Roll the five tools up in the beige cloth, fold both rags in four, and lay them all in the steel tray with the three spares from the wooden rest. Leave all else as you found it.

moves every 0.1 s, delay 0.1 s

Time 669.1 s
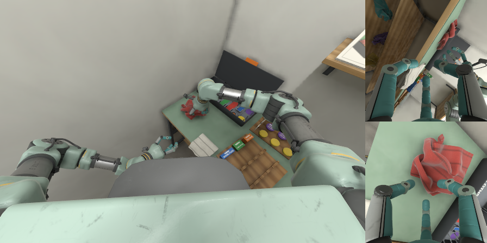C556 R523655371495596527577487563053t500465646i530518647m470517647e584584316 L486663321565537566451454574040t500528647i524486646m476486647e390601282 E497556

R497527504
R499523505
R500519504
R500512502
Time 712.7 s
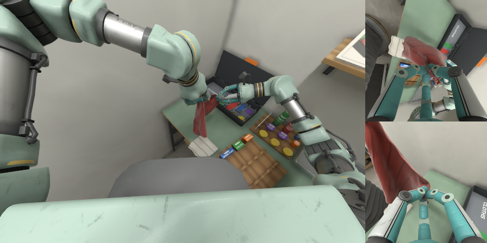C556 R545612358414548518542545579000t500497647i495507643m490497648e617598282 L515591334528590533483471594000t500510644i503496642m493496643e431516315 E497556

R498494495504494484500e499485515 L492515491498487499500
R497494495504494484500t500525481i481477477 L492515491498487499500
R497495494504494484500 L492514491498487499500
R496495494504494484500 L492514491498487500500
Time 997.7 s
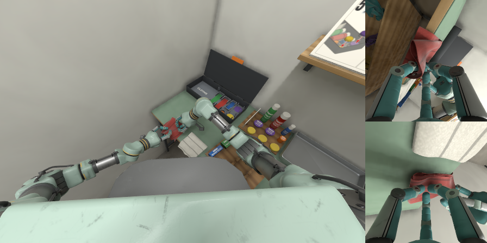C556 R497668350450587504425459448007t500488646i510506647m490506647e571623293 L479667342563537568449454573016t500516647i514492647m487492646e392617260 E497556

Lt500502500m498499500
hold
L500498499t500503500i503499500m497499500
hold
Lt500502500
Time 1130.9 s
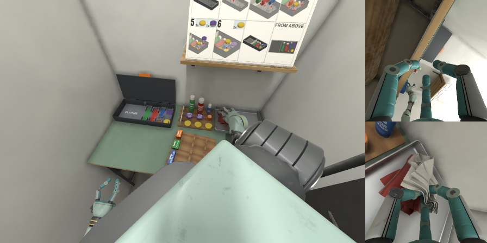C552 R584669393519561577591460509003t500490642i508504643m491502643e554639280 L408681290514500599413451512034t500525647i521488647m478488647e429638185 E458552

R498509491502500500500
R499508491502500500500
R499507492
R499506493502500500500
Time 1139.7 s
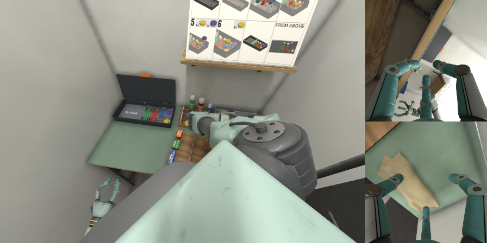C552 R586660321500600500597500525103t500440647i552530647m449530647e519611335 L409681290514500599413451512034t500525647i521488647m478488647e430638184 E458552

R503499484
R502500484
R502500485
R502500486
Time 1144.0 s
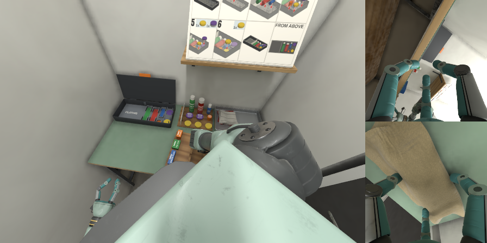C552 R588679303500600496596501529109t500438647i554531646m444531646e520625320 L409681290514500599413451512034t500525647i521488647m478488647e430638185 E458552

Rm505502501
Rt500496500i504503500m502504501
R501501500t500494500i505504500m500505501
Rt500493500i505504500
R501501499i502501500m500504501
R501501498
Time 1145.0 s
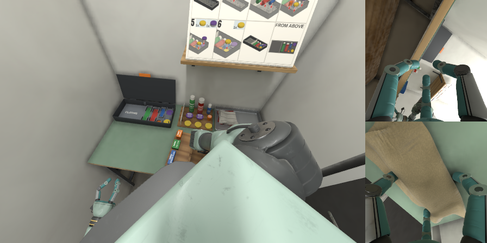C552 R588680303500600496596502529119t500431647i558534647m443535647e520625319 L409681290514500599413451512034t500525647i521488647m478488647e430638185 E458552

Rm499500500
Rt500504501i496497501m502497501
Rt500507501i491494501m507494501
R501499499t500511501i486492501m512491501
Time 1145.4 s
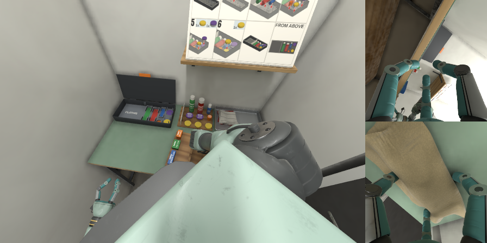C552 R587680303499600496596502530118t500432647i558533647m443535647e520625319 L409681290514500599413451512034t500525647i521488647m478488647e430638185 E458552

Ri489494501m510493501
Rt500504500i492496500m507497500
Ri494497500m504500500
Rt500501499i495498500m502502499
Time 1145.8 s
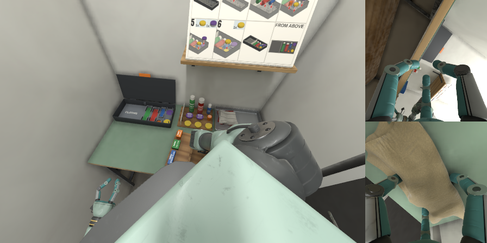C552 R588680302499600497595502530104t500440647i553530647m448527648e520625319 L409681290514500599413451512034t500525647i521488647m478488647e430638185 E458552

hold
hold
Ri496498500m502502500
Rt500498500i499500500m500503500
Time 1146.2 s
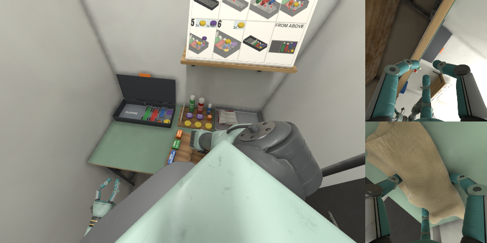C552 R588680302499600497595502530105t500440647i553531647m447528647e520625319 L409681290514500599413451512034t500525647i521488647m478488647e430638185 E458552

Rt500496500i502501500m498504500
Rt500496500m497504500
Rt500497500i502502500
Ri501501500m498503500
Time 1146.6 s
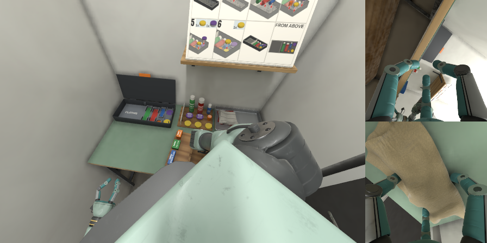C552 R588680302499600497596502530110t500437647i555531647m445531647e520625319 L409681290514500599413451512034t500525647i521488647m478488647e430638185 E458552

hold
R500499500t500503500i499499500m500501500
Rt500506500i495497500m505497500
Rt500514501i485491501m515491501
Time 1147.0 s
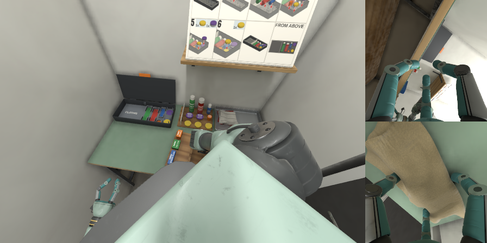C552 R588680303499600497596502530112t500437647i555532647m443533647e520625319 L409681290514500599413451512034t500525647i521488647m478488647e429638185 E458552

R501500500t500520499i476486499m525486499
Rt500521499i474485498m527486498
R501500501t500519498i472483497m525490497
Rt500514498i475485498m517497498
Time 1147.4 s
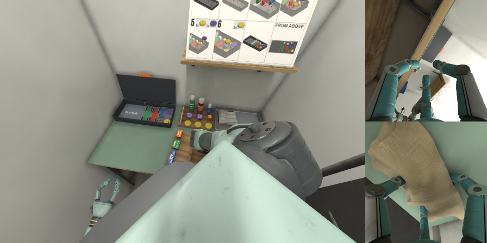C552 R588680303499600497596502530093t500448647i554532647m455518647e520625320 L409681290514500599413451512034t500525647i521488647m478488647e430638185 E458552

Rt500509499i478486499m511503499
R501501501t500506500i481488500m507506500
R501501502t500504500i482489500m506507500
Rt500499500i487491500m501509500
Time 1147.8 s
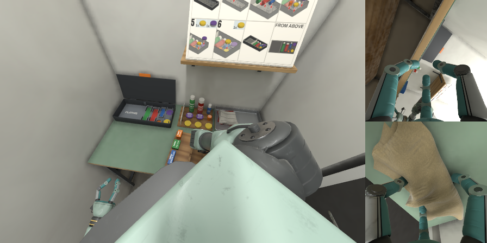C552 R588680303499600497596502530089t500451647i555533646m457515646e521625320 L409681290514500599413451512034t500525647i521488647m478488647e430638185 E458552

Rt500495500i492494500m498511500
Rt500495500i493494500m497511500
Rt500496500i492494500m499511500
Rt500498500i490493500m501510500
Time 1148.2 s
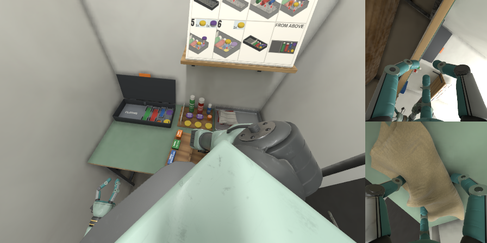C552 R588680304499600497596502529097t500446647i554532646m451522646e521625320 L409681290514500599413451512034t500525647i521488647m478488647e430638185 E458552

Rt500502500i495497501m506504500
R500500500t500512500i485491501m517495500
Rt500520498i475485499m527488497
Rt500523497i469482497m531485494
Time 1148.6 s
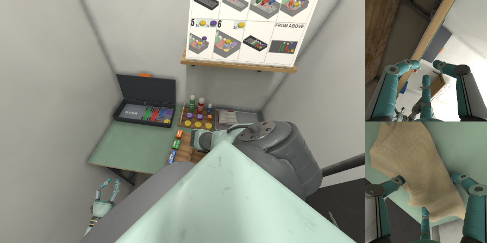C552 R588680303499600497596502529097t500447647i555532646m452524646e520625320 L409681290514500599413451512034t500525647i521488647m478488647e430638185 E458552

Rt500521496i467481496m529489493
R501501501t500520496i465479496m526494494
R501502502t500518496i465478495
R501502502t500515497i468479496m518502497
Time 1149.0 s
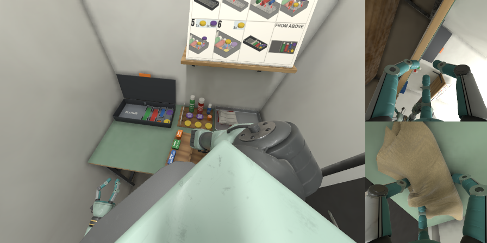C552 R588679304499600497595501530074t500460645i552532646m466508644e521624320 L409681290514500599413452512034t500525647i521488647m478488647e430638185 E458552

Rt500516497i466478495m520500496
Rt500517496i466479493m520498495
hold
Rt500501501i494495501m504509503
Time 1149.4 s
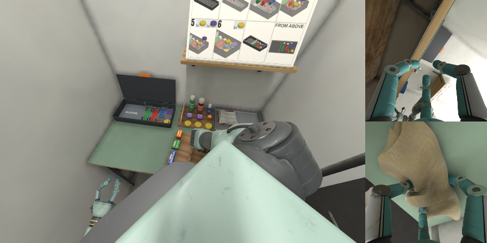C552 R588679304499600497595502530063t500465645i548530646m472505643e521624320 L409681290514500599413451512034t500525647i521488647m478488647e430638185 E458552

Rt500508499i483487499m512505500
Rt500515496i473481496m520500495
R501502501t500502500i495495500m505507501
Rt500509498i484489499m514502497
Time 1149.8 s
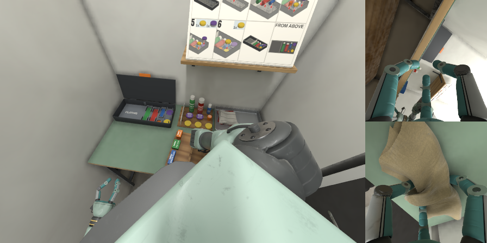C552 R588679304499600497595502530062t500467645i550531646m474505644e521624320 L409681290514500599413451512034t500525647i521488647m478488647e430638185 E458552

Rt500513497i477485498m518500495
Rt500511498i479486499m516500496
Rt500509498i480487499m514501497
Rt500504499i486490500m508505499
Rt500499500i492494500m503508501
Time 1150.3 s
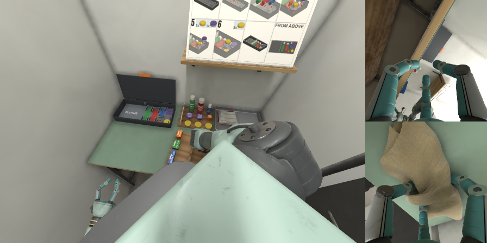C552 R588679304499600497596502530060t500469646i551531646m476504644e521624320 L409681290514500599413451512034t500525647i521488647m478488647e430638185 E458552

Rt500497500i495495500m500509502
Rt500498501m501509502
Rt500502500i491493501m506505500
Rt500507499i486491501m511501498
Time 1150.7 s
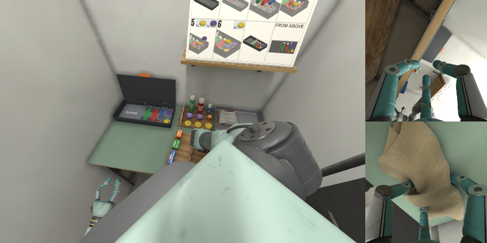C552 R588679304499600497596502529065t500466646i552530646m473509646e521624320 L409681290514500599413451512034t500525647i521488647m478488647e430638185 E458552

Rt500508498i484490500m513499496
R500501499t500511497i479488499m517497495
Rt500517494i469482496m524493490
R500501498t500522491i461477492m529490485
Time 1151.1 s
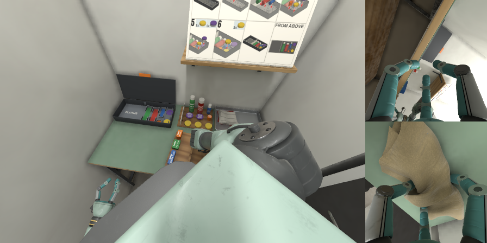C552 R588679304499600497596502529063t500468646i552531646m475507645e521624320 L409681290514500599413451512034t500525647i521488647m478488647e430638185 E458552

R500501497t500524490i457475490m530490483
R499501496t500522490m527494485
R499501496m523497488
R499501495i457472489
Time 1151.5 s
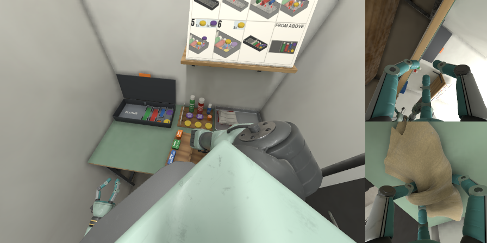C552 R588679304499600497595501530053t500474644i552534646m484498640e521625320 L409681290514500599413451512034t500525647i521488647m478488647e430638185 E458552

R499501495
R499502495t500494503i501496501m495514507
Rt500504500i487487501m507508502
R500502496t500514495i472479497m518501494
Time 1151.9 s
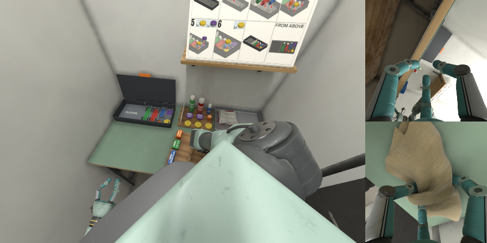C552 R587679303499600497595501530053t500475644i552535646m484498641e520625320 L409681290514500599413451512034t500525647i521488647m478488647e430638185 E458552

Rt500523489i460474492m529492482
Rt500522489i459475492m529492482
Rm526495485
Rt500519491
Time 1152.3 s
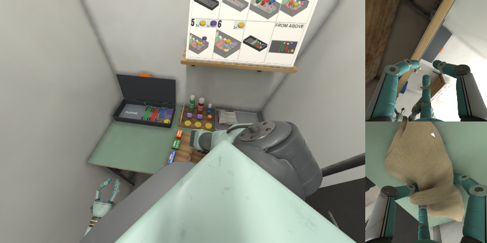C552 R587680302499600497595501530050t500478644i555534646m487497640e520625320 L409681290514500599413451512034t500525647i521488647m478488647e430638185 E458552

hold
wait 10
R500500499
R500498499
R500497499
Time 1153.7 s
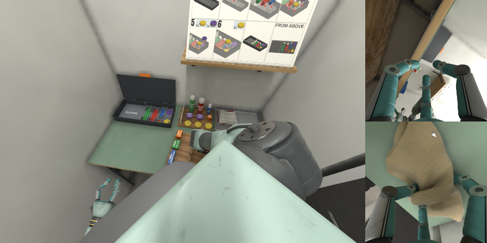C552 R587679302499600497595501530050t500479644i554534646m487497641e520625320 L409681290514500599413451512034t500525647i521488647m478488647e430638185 E458552

R501496499i459473492
R501496499
R500496499i459473492
R500497499
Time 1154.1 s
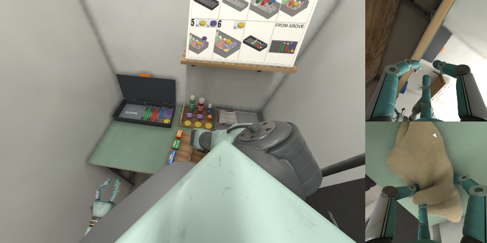C552 R588678302500600497595501530047t500480643i553534646m489497640e521624320 L409681290514500599413451512034t500525647i521488647m478488647e430638185 E458552

R499499498t500517492i460474492
R499499498m522496487
R499498498i461474491
R500497498t500517491i461474491
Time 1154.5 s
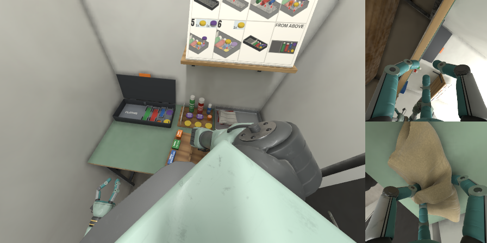C552 R588677303500600498595501530043t500482643i551533646m490497640e521624321 L409681290514500599413451512034t500525647i521488647m478488647e430638185 E458552

R500498498m523495487
Rt500518491i464476491
R499504498t500517493i472482493m520495490
Rt500513494i478485495m516498493
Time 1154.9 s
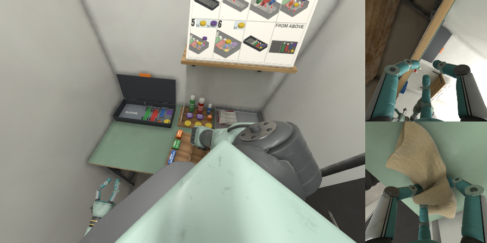C552 R588675303500600498596500530033t500482643i541526645m492498640e522623323 L409681290514500599413452512034t500525647i521488647m478488647e430638185 E458552

Rt500510496i483488497m513500496
Rt500507498i490491499m508503499
Rt500502500i496494501m503506503
hold
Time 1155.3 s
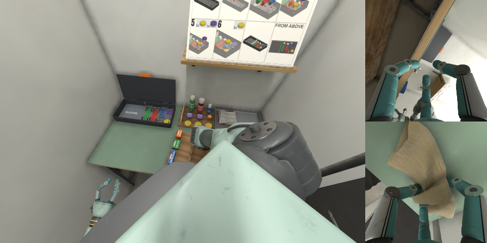C552 R588675303500600498596501529034t500482645i540526646m492497641e521623323 L409681290514500599413451512034t500525647i521488647m478488647e430638185 E458552

Rt500503499i493493500m505504501
Rt500504499i491493499m507500498
Rt500505498i490494498m508498497
Rt500506498i488494498m509497496
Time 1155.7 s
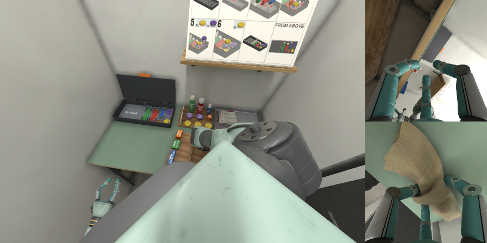C552 R587676302499600497596502530031t500484645i541523647m493502644e521623322 L408681290514500599413451512034t500525647i521488647m478488647e429638184 E458552

Rt500507498i487493498m509496496
Rt500508497i488494498m509495495
Rt500509496i487493497m511494494
Rt500511496i486492497m512493493
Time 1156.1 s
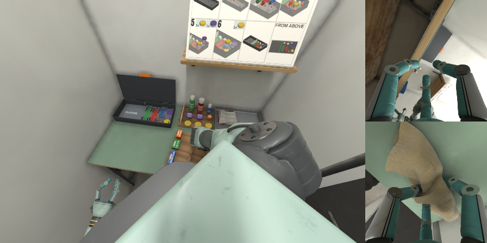C552 R587676302499600497595502530024t500485645i536520646m496503643e521623322 L409681290514500599413451512034t500525647i521488647m478488647e430638185 E458552

Rt500511495i485492496m512492492
Rt500512495i485492496m513491492
Rt500514493i484491495m514490490
Ri483490495m515490490
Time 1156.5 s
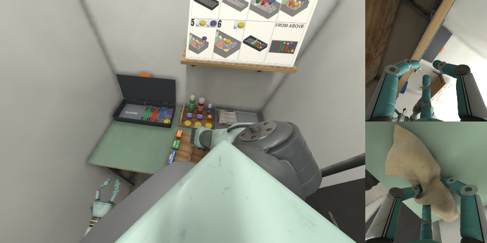C552 R587676302499600497596502530021t500487645i534519646m497503644e521623322 L409681290514500599413451512034t500525647i521488647m478488647e430638184 E458552

Rt500516492i481490494m517489488
Ri480489493m518488487
Rt500518491i479488493m519488486
Rt500519490i478488492m520487485
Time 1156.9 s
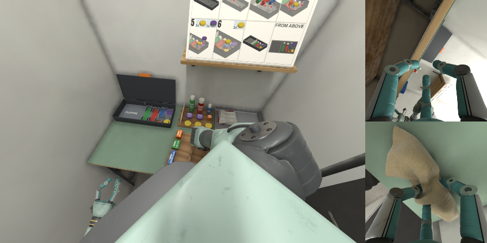C552 R587676302499600497596502530020t500487646i533519646m498503644e521623322 L409681290514500599413451512034t500525647i521488647m478488647e430638185 E458552

Rt500520489i477487491m521486483
Rt500521488i476486490m522486482
Rt500522488i476486490m523485481
Rt500522487i476486490m523484480
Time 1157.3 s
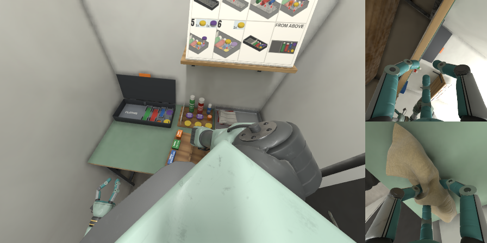C552 R587675302499600497596501529018t500487646i530518645m499503644e521623322 L409681290514500599413451512034t500525647i521488647m478488647e430638185 E458552

Rt500523486i475485489
Rt500524486i474485489m524483479
Rt500524485i473484488m524482478
Rt500525485m524482477
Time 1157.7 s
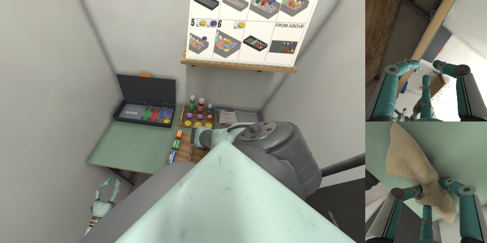C552 R588675303500600497596501530017t500488646i530517645m500504643e521623322 L409681290514500599413451512034t500525647i521488647m478488647e430638185 E458552

Ri472485487m524482477
hold
hold
Rt500524485
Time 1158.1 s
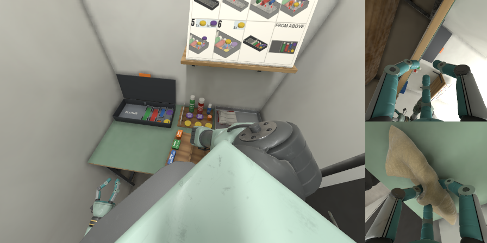C552 R588675303500600497596501530017t500489646i529515645m503505643e521623322 L409681290514500599413451512034t500525647i521488647m478488647e430638185 E458552

hold
hold
Ri473486487
hold
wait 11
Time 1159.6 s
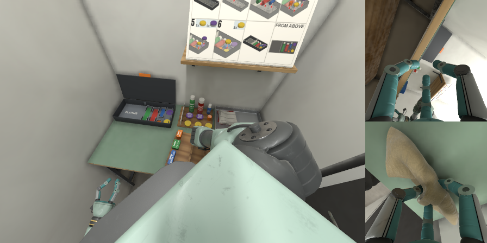C552 R588675303500600497596501529017t500490645i529515645m503505643e521623322 L409681290514500599413451512034t500525647i521488647m478488647e430638185 E458552

hold
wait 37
R500502498
R500501498
R500500498
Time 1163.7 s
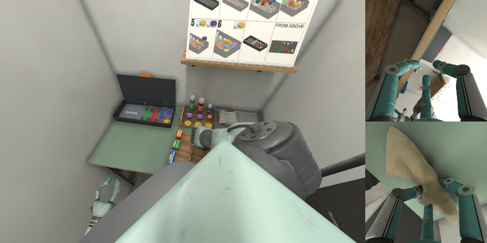C552 R588675303500600497596501529017t500490645i529515645m503505643e521623322 L409681290514500599413451512034t500525647i521488647m478488647e430638185 E458552

R500499498
R500498498m522480478
R500497499
R500496499e498501498
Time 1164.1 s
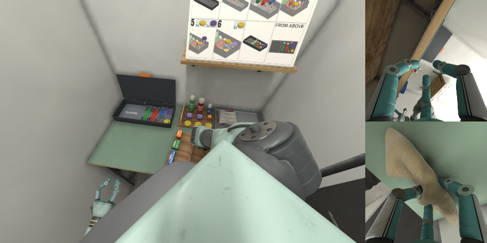C552 R588675302499600497596502530016t500489646i529514645m503505643e521623323 L409681290514500599413451512034t500525647i521488647m478488647e430638184 E458552

R500496499t500524485e498501498
R500496499t500522487i477489490m520481481
R500495499t500517491i485493494m514485488
R500495499t500512494i491497497m508488493
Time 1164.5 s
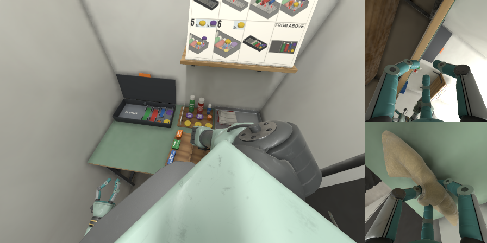C552 R587674302499600497596502530015t500489646i528514645m503505643e521623322 L408681290514500599413451512034t500525647i521488647m478488647e429638184 E458552

R500494499t500514493i489496496m510487491
R500494499t500517491i485494494m514485488
R500494499t500519489i482491493m516484485
R500494499t500522488i479490491m519482482
